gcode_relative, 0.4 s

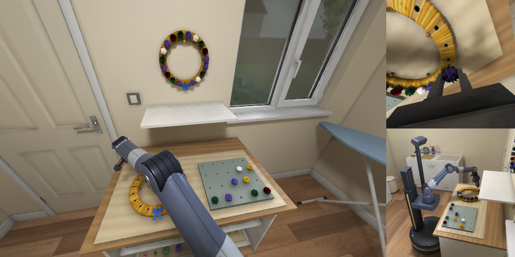R 632 351 111, 31 -13 -94, 40 92 0, 34. Base. Head -10 30. Camera 31 139 691, 85 -15 -50, -17 -98 0

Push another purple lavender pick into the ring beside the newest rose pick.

G91 G1 X0.9 Y-0.6 Z-9.6 A0.0 B0.0 C0.0 S1.2
